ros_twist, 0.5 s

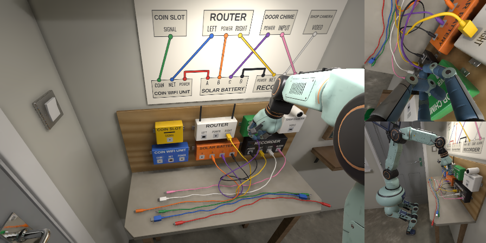R 547 -172 997, 29 -1 -96, 96 0 29, 12, tips 0 28 100, 7 -2 144, -7 -1 144. Base. Head -8 34. Camera 68 198 1428, 82 -11 -56, -13 -99 0

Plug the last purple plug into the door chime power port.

twist: {linear: {x: 0.017, y: 0.001, z: -0.001}, angular: {x: 0.00, y: 0.00, z: 0.00}}
gripper: {position: 0.019}
thumb: {thumb_x: 0.000, thumb_y: 0.000, thumb_z: 0.000}
index: {index_x: 0.000, index_y: 0.000, index_z: 0.000}
middle: {middle_x: 0.000, middle_y: 0.000, middle_z: 0.000}
cmd_vel: {linear: {x: 0.000, y: 0.000}, angular: {z: 0.000}}
head: {pan: 0.00, tilt: 0.00}
